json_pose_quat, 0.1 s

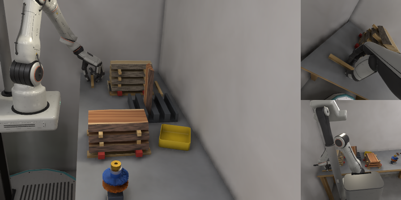R 365 410 21, 0 0 -100, 100 -2 0, 30, tips 21 41 177, 34 92 178, 9 92 178, -14 57 94, -30 56 85. Base. Camera 315 -1337 741, 22 87 -44, 98 -21 8
{"arm": {"position": [0.365, 0.410, 0.021], "rotation": [0.000, -0.714, -0.700, 0.003], "gripper": 0.030, "thumb": [0.021, 0.041, 0.177], "index": [0.034, 0.092, 0.178], "middle": [0.009, 0.092, 0.178], "ring": [-0.014, 0.057, 0.094], "little": [-0.030, 0.056, 0.085]}, "base": [0.000, 0.000, 0.000]}

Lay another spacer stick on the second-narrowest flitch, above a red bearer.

{"arm": {"position": [0.365, 0.409, 0.020], "rotation": [-0.001, -0.714, -0.700, 0.003], "gripper": 0.020, "thumb": [0.022, 0.047, 0.177], "index": [0.034, 0.086, 0.178], "middle": [0.009, 0.087, 0.178]}}
